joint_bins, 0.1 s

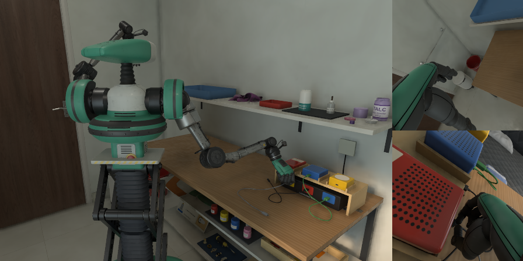R joints -11 25 63 83 -8 -89 84, 74 -739 40, 11 -4 -99, -81 -59 -7, 0, tips 16 39 106, 18 55 109, 7 45 63, -10 43 56, -22 41 51. L joints 114 20 -54 79 68 -115 49, 483 78 626, 0 0 -100, -100 0 0, 96, tips 15 12 123, 21 -106 124, 4 -106 125, -13 -107 122, -28 -104 102. Torso joints 327. Base. Camera -1098 -319 636, 97 2 -26, 2 -100 -1

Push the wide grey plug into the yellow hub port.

127 127 128 129 128 128 128 2 128 127 128 128 129 127 128 128 128 128 128 128 128 128 128 128 128 128 128 128 128 128 255 128 128 128 128 128 128 128 128 128 128 128 128 128 128 128 128 128 128 128
